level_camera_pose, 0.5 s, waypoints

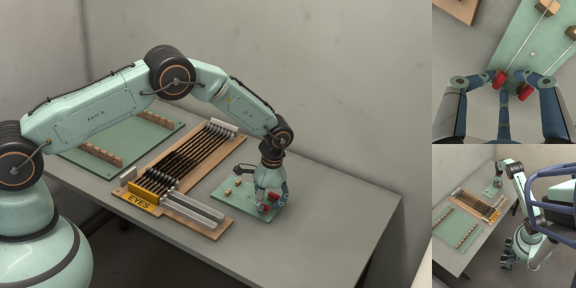R 188 966 1078, 0 100 0, 54 0 84, 40, tips 0 -28 147, 24 14 146, -24 14 147. Base. Camera 989, 3 58 82, 100 -5 0
R547742519500600500554500584040t500500500i500500500m500500500 B500500500

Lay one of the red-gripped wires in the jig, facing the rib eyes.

R547741520500600500554500584031t500503500i495497500m506497500
